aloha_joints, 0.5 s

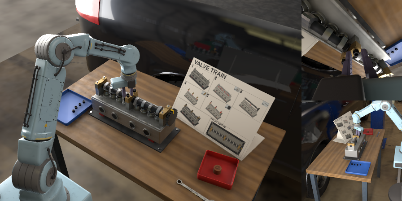R joints -22 33 -30 95 0 67 94, 585 12 193, 1 0 -100, -80 60 -1, 21. Torso joints 493. Base. Camera -224 -666 1030, 63 44 -64, 57 -82 0
[-0.384, 0.571, -0.529, 1.652, 0.006, 1.176, 1.634, 0.29, 0.493, 0.000, 0.000, 0.000]

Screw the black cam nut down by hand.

[-0.205, 0.534, -0.230, 1.643, -0.181, 1.147, 0.713, 0.29, 0.493, 0.000, 0.000, 0.000]
